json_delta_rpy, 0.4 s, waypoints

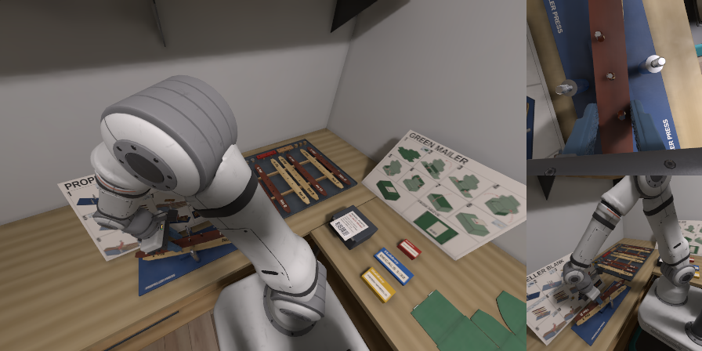R 342 278 89, -3 -28 -96, -99 13 0, 33. Base. Camera -2 118 660, 64 -28 -71, -40 -92 0

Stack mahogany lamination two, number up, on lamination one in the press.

{"arm": {"position": {"x": 0.1, "y": 0.1, "z": -10.8}, "grip": 0.00}, "base": {"forward": 0.2, "left": 0.0, "turn_left": 0.0}}
